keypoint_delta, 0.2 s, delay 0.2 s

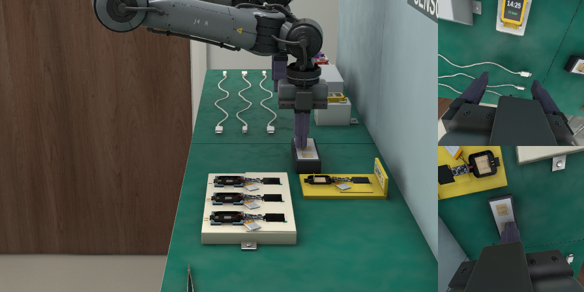R 161 472 1294, 0 100 0, -100 0 3, 0. L 135 412 1535, 0 100 0, -3 0 -100, 94. Base. Camera 521, 0 35 94, 100 1 0

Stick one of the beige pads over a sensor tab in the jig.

R500494500 L500500500 B500500500
